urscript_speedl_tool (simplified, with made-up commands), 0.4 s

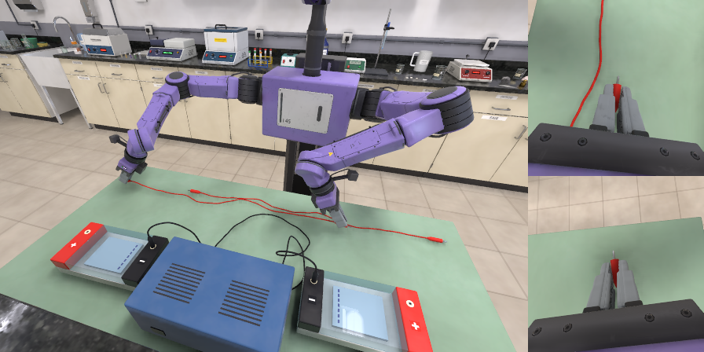R -515 539 710, -57 81 10, 17 0 98, 11. L 240 539 501, 52 83 -20, -28 -6 -96, 11. Base. Camera 583, 0 59 80, 100 -1 0

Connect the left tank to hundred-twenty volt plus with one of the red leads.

right: speedl(in_tool([-0.145, -0.081, -0.154, 0.39, 0.00, -0.53]), a=5)
right: rq_move(255)
left: speedl(in_tool([0.093, 0.106, -0.011, -0.02, -0.66, -0.48]), a=5)
left: rq_move(255)
set_base([0.000, 0.000, 0.000])
